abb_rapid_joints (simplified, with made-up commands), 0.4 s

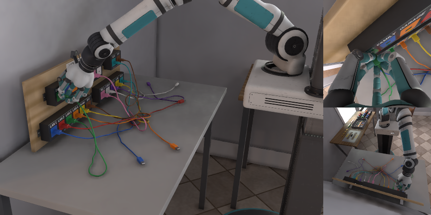R joints -27 50 76 -36 27 -124, 785 292 185, 58 -1 -81, -81 1 -58, 18, tips 0 -20 145, 14 -5 145, 10 12 144, -10 13 144, -14 -5 146. Torso joints 731. Base. Camera 76 1345 707, 28 -86 -41, -95 -32 3
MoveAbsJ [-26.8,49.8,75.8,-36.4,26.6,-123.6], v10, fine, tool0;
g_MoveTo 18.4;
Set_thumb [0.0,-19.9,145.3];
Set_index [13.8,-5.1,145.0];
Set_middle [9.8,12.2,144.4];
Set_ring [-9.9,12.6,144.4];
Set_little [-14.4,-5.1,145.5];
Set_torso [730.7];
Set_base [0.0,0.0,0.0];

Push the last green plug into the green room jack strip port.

MoveAbsJ [-28.4,48.0,84.6,-77.2,21.0,-82.5], v500, fine, tool0;
g_MoveTo 32.5;
Set_thumb [0.0,-23.3,147.0];
Set_index [22.4,-7.7,147.1];
Set_middle [13.8,19.1,146.9];
Set_ring [-14.0,19.3,146.9];
Set_little [-22.6,-7.5,146.9];
Set_base [-0.1,0.0,0.0];
